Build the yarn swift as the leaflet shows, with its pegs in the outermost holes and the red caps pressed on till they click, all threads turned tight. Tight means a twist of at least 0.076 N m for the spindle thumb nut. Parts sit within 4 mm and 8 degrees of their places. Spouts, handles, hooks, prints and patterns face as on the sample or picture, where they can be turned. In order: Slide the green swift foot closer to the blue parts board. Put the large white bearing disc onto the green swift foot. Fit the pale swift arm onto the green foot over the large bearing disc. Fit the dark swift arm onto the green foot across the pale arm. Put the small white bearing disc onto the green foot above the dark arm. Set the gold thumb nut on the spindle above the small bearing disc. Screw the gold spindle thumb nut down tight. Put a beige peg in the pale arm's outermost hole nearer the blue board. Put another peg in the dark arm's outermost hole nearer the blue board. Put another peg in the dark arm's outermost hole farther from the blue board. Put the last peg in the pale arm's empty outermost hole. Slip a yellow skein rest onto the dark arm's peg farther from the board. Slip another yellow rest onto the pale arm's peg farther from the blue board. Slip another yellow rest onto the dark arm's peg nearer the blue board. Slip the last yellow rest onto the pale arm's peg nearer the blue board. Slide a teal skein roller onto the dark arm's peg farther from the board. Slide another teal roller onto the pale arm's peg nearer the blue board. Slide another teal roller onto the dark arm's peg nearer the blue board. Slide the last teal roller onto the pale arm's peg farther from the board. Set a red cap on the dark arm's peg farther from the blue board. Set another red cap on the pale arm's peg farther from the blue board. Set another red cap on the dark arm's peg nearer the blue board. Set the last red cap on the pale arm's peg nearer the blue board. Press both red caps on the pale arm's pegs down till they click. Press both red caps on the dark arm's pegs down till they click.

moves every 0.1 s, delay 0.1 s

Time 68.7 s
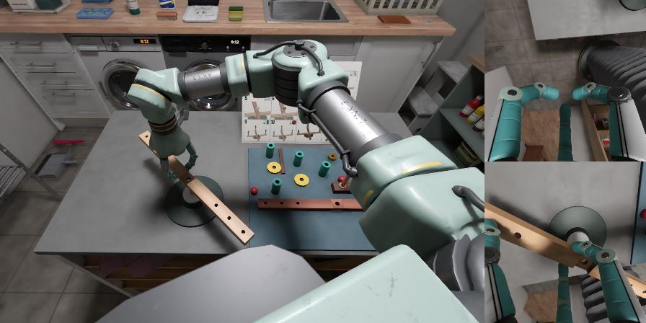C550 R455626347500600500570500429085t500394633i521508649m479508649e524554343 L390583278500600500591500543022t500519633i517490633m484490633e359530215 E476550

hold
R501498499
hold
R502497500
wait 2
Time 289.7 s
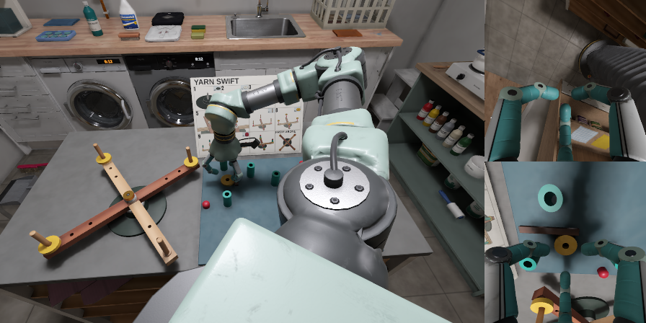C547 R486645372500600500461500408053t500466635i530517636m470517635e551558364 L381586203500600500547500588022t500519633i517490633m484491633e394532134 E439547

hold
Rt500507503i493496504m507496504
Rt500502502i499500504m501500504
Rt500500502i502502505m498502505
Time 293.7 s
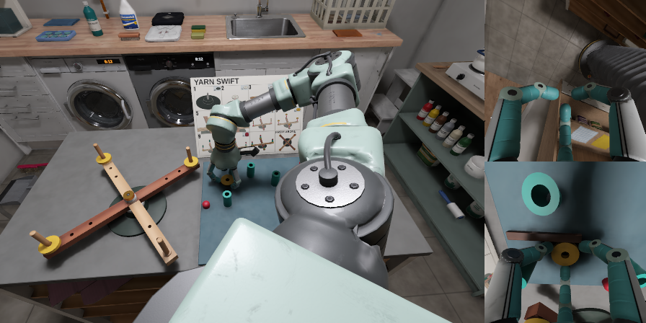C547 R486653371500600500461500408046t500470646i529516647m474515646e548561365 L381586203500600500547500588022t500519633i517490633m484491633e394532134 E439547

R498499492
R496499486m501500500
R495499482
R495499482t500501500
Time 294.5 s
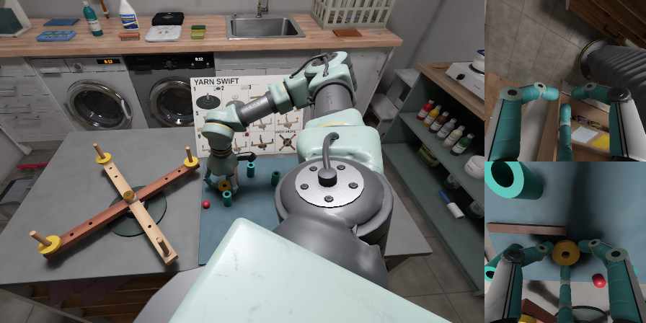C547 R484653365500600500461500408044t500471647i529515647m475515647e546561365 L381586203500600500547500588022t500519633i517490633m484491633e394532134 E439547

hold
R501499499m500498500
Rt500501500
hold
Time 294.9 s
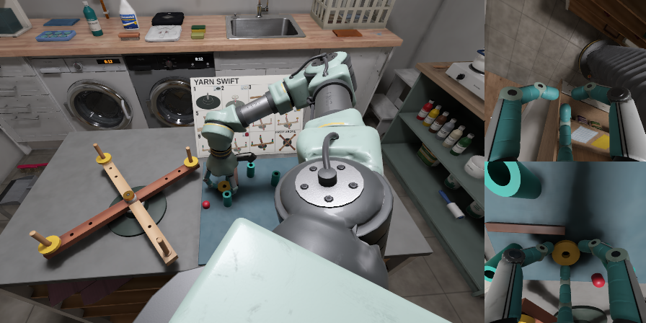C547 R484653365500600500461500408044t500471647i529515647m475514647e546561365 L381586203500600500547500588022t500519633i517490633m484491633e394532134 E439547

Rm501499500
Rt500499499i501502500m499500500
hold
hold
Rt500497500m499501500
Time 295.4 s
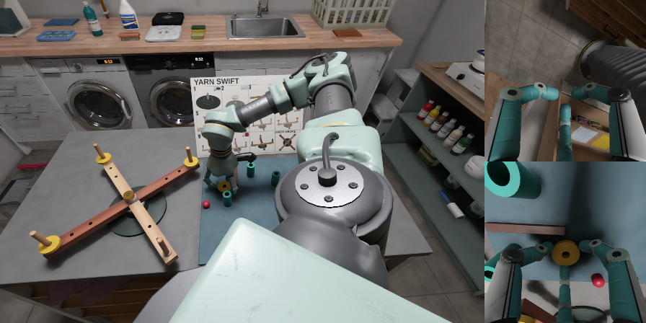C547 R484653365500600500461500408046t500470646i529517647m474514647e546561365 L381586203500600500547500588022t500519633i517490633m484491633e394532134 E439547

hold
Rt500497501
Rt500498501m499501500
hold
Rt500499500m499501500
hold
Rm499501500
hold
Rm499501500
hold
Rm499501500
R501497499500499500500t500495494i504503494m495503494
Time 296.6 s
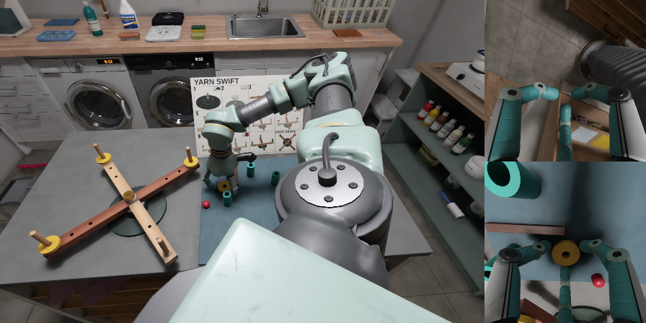C547 R484653365500600500461500408052t500466647i530517647m471516647e546561365 L381586203500600500547500588022t500519633i517490633m484491633e394532134 E439547

R501495499500498500500m495503494
R501492499500496500500t500497495i503502495m496502495
R501490499501493500500t500503494i499499494m500500494
R500490499501491500500t500504496i500500499m500500499
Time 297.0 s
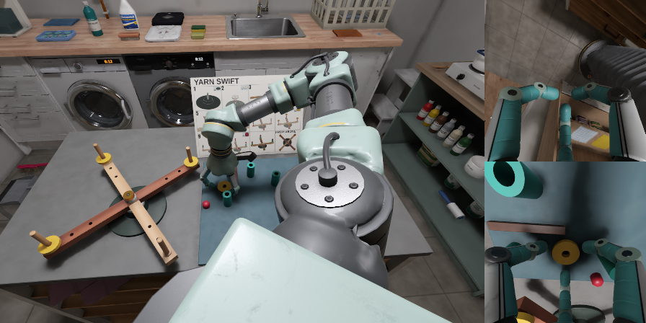C547 R484652365500600500464500407058t500463639i532518639m468518640e547561365 L381586203500600500547500588022t500519633i517490633m484491633e394532134 E439547

R500491499500492500500t500507499i492495498m508495498
R500493499500494500500t500498501i499499497m502499497
Rt500501499i500500499m500500499
Rt500507497i491495495m509495495
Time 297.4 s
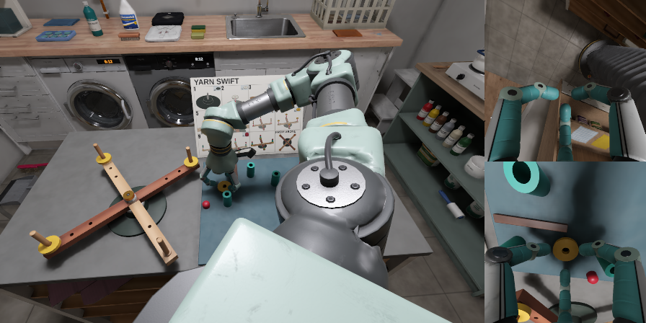C547 R484650365500600500471500404050t500466638i528516637m472516637e547560365 L381586203500600500547500588022t500519633i517490633m484491633e394532134 E439547

Rt500499499i501501499m499501499
Rt500501499i497498498m503499498
Rt500496500i506503501m495503501
hold
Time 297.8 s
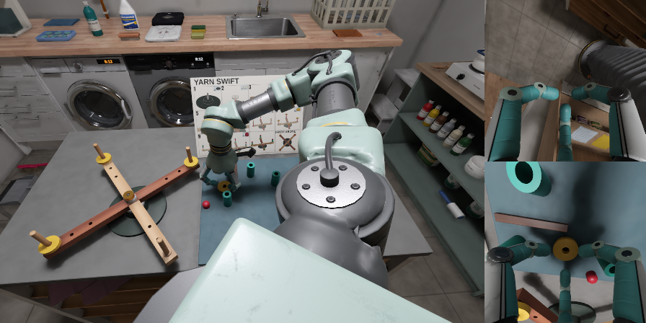C547 R484650365500600500472500404045t500468636i526515635m474515635e547560365 L381586203500600500547500588022t500519633i517490633m484491633e394532134 E439547

R501501499
R501506499m498501500
R501512499
R501517499e489502503
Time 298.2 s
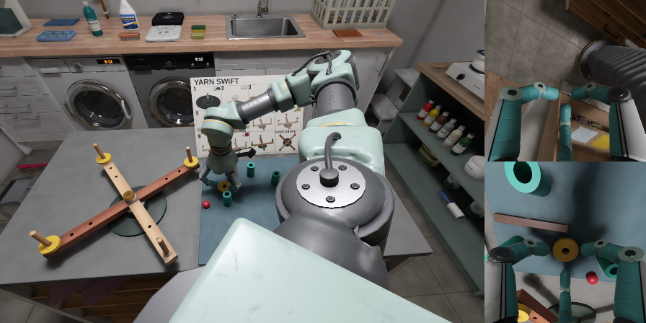C547 R484651365500600500472500404052t500466636i530517636m470517636e547561365 L381586203500600500547500588022t500519633i517490633m484491633e394532134 E439547

R500517499e488503503
R501515499e490504502
R501510499
hold
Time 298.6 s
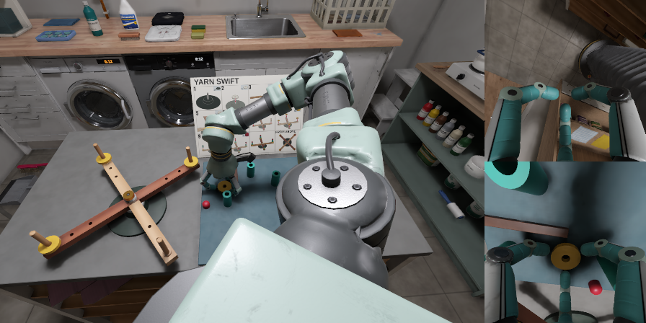C547 R484656365500600500472500404053t500466636i530517636m470517636e545562366 L381586203500600500547500588022t500519633i517490633m484491633e394532134 E439547

R501503499500499500500
hold
Rt500499500
hold
R501502499i500501501
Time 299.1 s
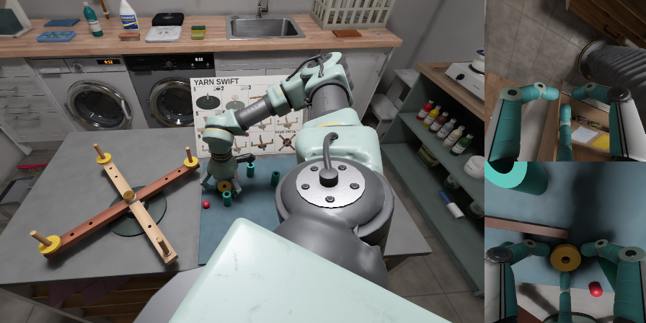C547 R484657365500600500472500404053t500466635i530517635m470517635e544562366 L381586203500600500547500588022t500519633i517490633m484491633e394532134 E439547

R501502499t500505498i495498498m505498498
hold
hold
Rt500502499i497498499m503498499
Ri495497499m505497499
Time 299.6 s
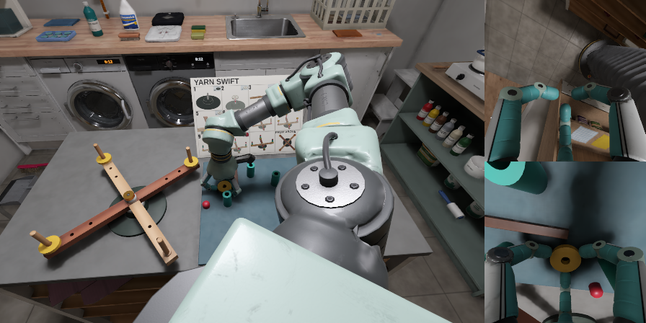C547 R484657365500600500472500404045t500470633i526515633m474515633e544562366 L381586203500600500547500588022t500519633i517490633m484491633e394532134 E439547

hold
Rt500498501i498499499m502499499
Rt500501500i496498498m504498498
R501496500
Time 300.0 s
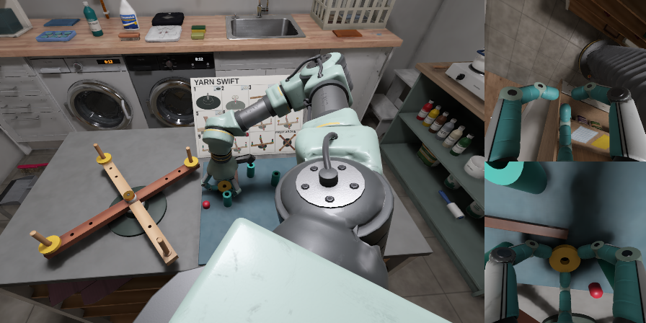C547 R484657365500600500473500404042t500470633i525514633m475514633e544562366 L381586203500600500547500588022t500519633i517490633m484491633e394532134 E439547

R501490499
R501476499
R501460499
R499444496500499500500
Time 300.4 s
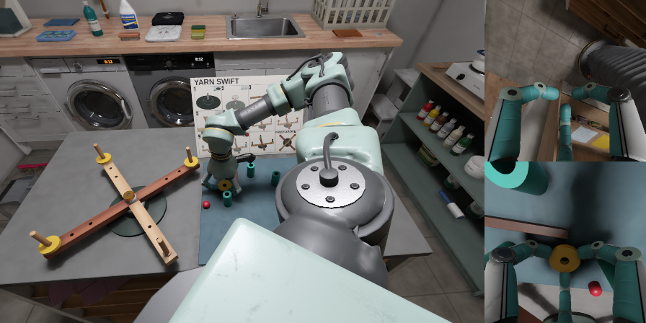C547 R484656364500600500472500404042t500470633i525514632m476514632e545562365 L381586203500600500547500588022t500519633i517490633m484491633e394532134 E439547

R496434491500497500500
R490432480500493500500
R483437466500488500500
R476446453500482500500m503498498
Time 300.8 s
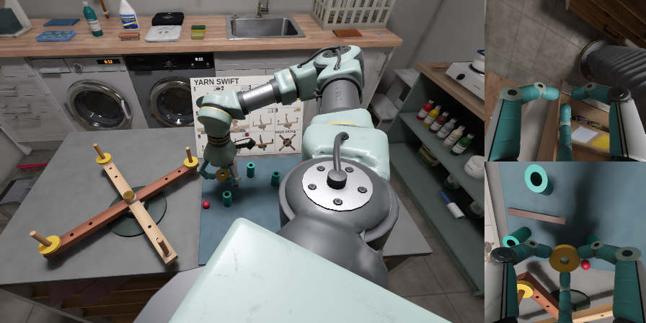C547 R483638363500600500475500403042t500470633i525514632m476514632e550557364 L381586203500600500547500588022t500519633i517490633m484491633e394532134 E439547

R471456443500478500500
R468465438500476500500i497498499m503498499e449492512
R466472434500475500500m503499499e439491512
R466475433500474500500t500502499e431489509
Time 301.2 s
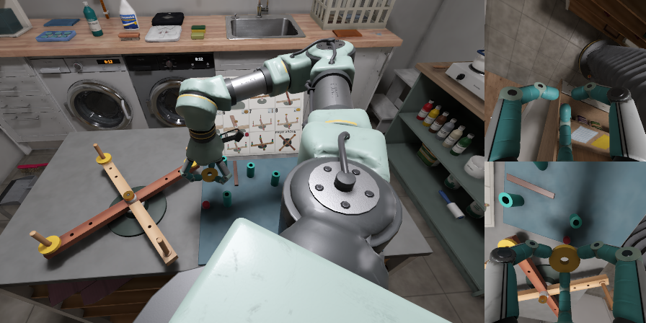C547 R475624348500600500494500400042t500470633i525514632m476513632e542555367 L381586203500600500547500588022t500519633i517490633m484491633e394532134 E439547

R466477432500474499500e424489507
R466478432500474499500e418489502
R466478432499474500500e414488494
R468481435499476500500
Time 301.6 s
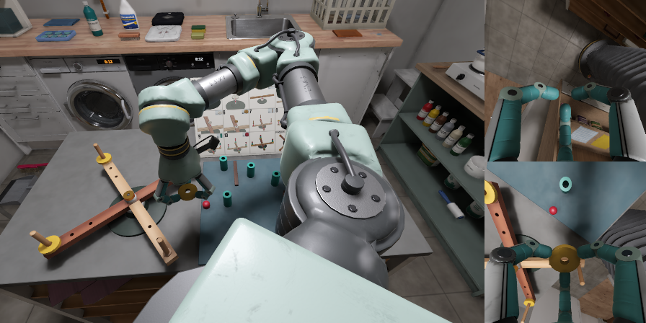C547 R463616326500600501524501403042t500470633i525513633m476513632e514551369 L381586203500600500547500588022t500519633i517490633m484491633e394532134 E439547

R471485442499478500500
R477492453500482500500
R484499468500487500500
R491503481
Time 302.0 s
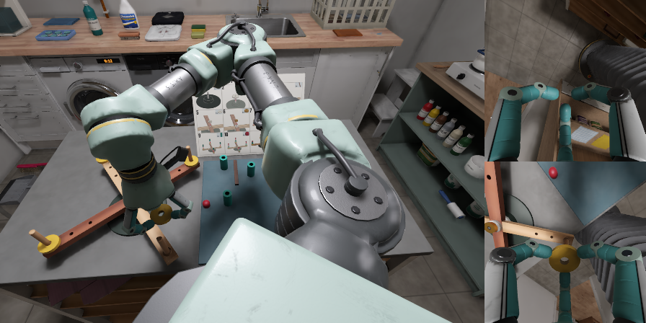C547 R455611310500600500544500410042t500470633i525513633m476513632e497548366 L382585203500600500547500588022t500519633i517490633m484491633e394532134 E439547

R497503491
hold
R501500499
hold
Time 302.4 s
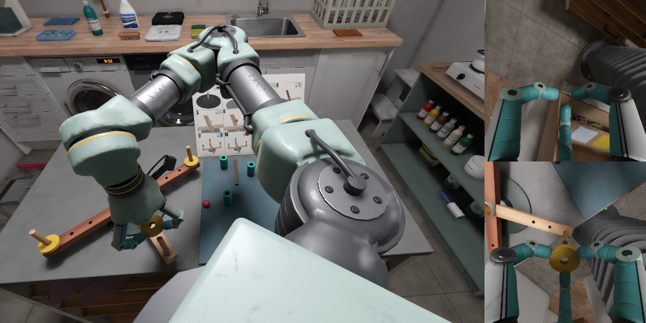C547 R452612305500600501549500413042t500470633i525513633m476513632e490548364 L382585203500600500547500588022t500519633i517490633m484491633e394532134 E439547

Rm502498500
hold
hold
hold
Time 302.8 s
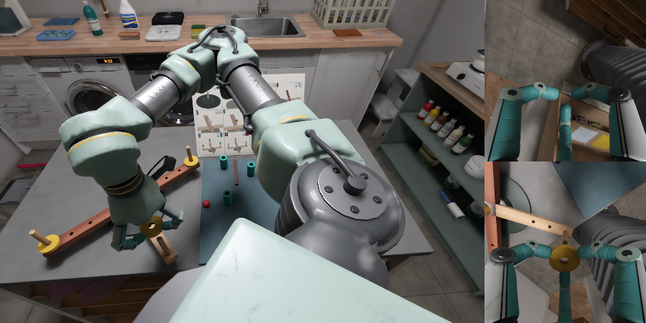C547 R452612305500600500549500413042t500470633i525513633m475513633e490548364 L382585203500600500547500588022t500519633i517490633m484491633e394532134 E439547

R502500501
hold
hold
R502499500
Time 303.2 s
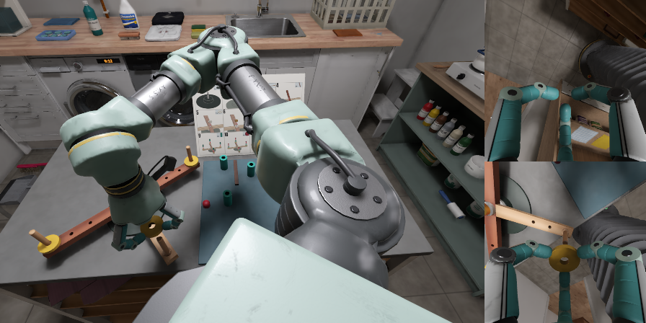C547 R452612305500600500549500413042t500470633i525513633m475513633e491548364 L382585203500600500547500588022t500519633i517490633m484491633e394532134 E439547

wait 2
R501506499
R501514499
R502526499499500501500
R502533498
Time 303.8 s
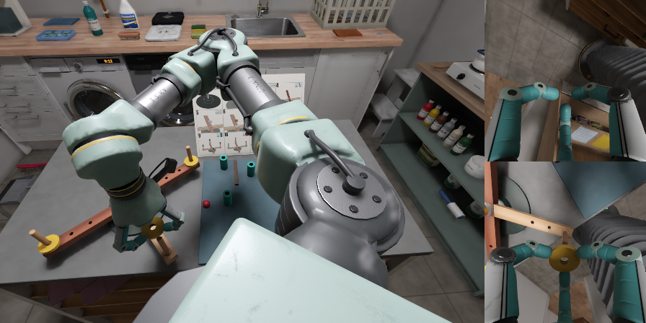C547 R452614305500600500549500413042t500470633i525513633m475513633e490549364 L382585203500600500547500588022t500519633i517490633m484491633e394532134 E439547

R502532499
R502527499
R501523499500500501500
R501522499
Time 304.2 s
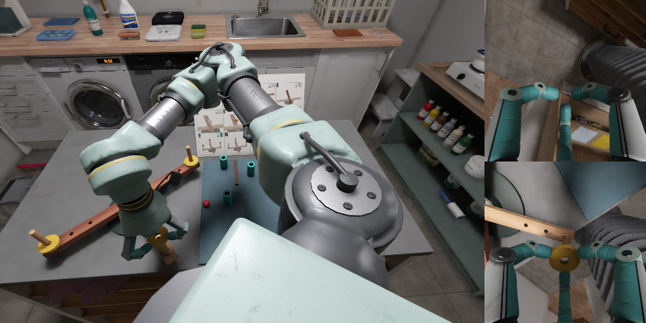C547 R453625305500600499549500413042t500470633i525513633m475513633e491557364 L382585203500600500547500588022t500519633i517490633m484491633e394532134 E439547

R501526499
R502531500
R501535500
R501535500t500502499i498498499m503498498
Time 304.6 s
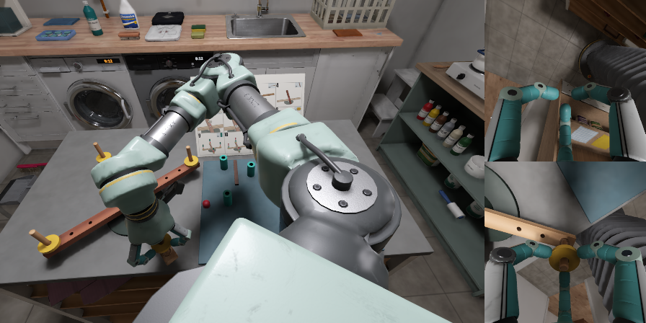C547 R452633305499600499549500413042t500470633i525513633m475513633e491563363 L382585203500600500547500588022t500519633i517490633m484491633e394532134 E439547

R501531500
R501524500
hold
R502507500
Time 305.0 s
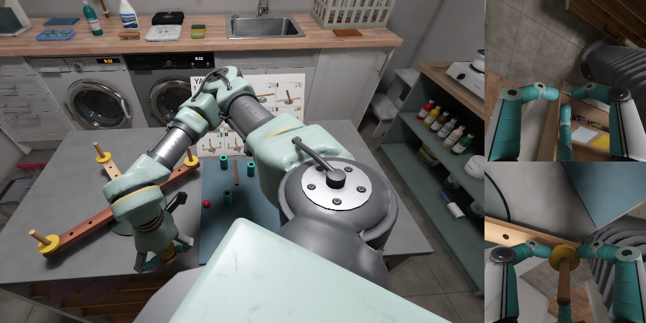C547 R453642305499600500549500413042t500470633i525513633m475513632e491569362 L382585203500600500547500588022t500519633i517490633m484491633e394532134 E439547

hold
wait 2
Ri498499499m502499499
Rt500501500i499500500m501500500
Rt500499500i501500500m499500500
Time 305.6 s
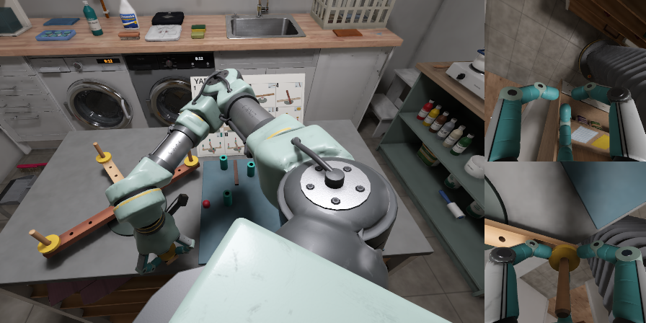C547 R452643305499600500549500413042t500470633i525513633m475513632e491569362 L382585203500600500547500588022t500519633i517490633m484491633e394532134 E439547

Rt500497500i502501500m498501500
Rt500496501i503502500m497501500
Rt500496503i504502502m496502502
Rt500498502i503503503m496503503
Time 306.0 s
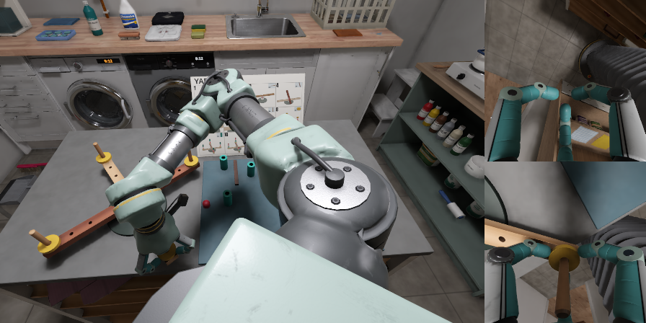C547 R452643305499600500549500413048t500466634i528514633m473514633e491569362 L382585203500600500547500588022t500519633i517490633m484491633e394532134 E439547

hold
Rm499502501
Rt500501500
R501498500
R501493500
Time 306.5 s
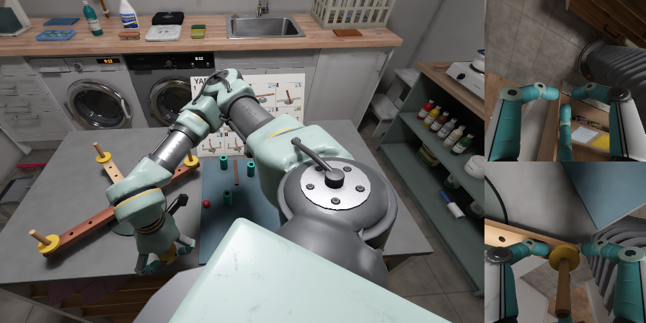C547 R452643305499600500549500413053t500466635i530517636m470517635e491569362 L382585203500600500547500588022t500519633i517490633m484491633e394532134 E439547

R501486500
R501472500e498479502
R501458500
R501443499
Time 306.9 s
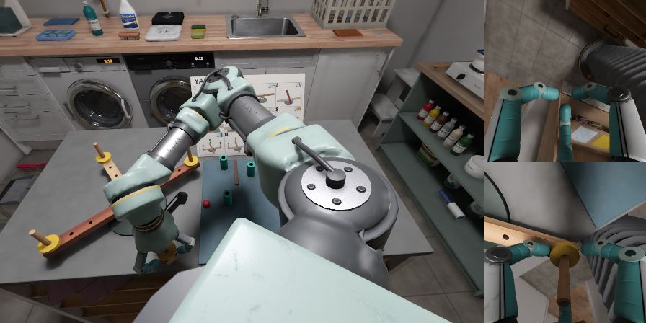C547 R452640305499600500549500413053t500466635i530517636m470517635e491567363 L382585203500600500547500588022t500519633i517490633m484491633e394532134 E439547

R503436501
R511445511
R521461525500499499500
R533485539
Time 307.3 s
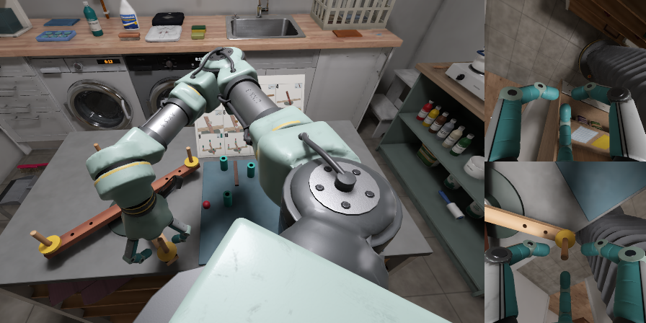C547 R454622306499600500549500413053t500466635i530517636m470517635e495555365 L382586203500600500547500588022t500519633i517490633m484491633e394532134 E439547

R540503548
R544516553
R545522554500499500500
R545524555
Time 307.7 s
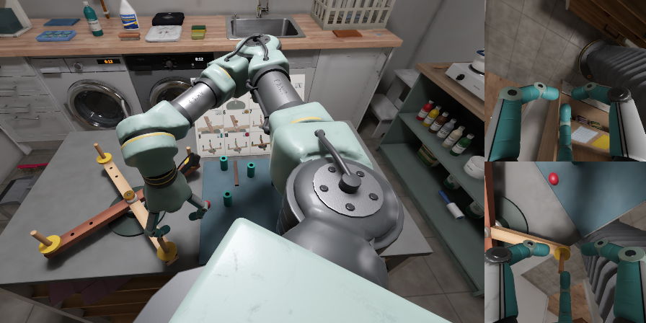C547 R463621318499600499550500413053t500466635i530517636m470517635e511554369 L382586203500600500547500588022t500519633i517490633m484491633e394532134 E439547

R544524554
R544524554
R543524552
R538523546501499500500
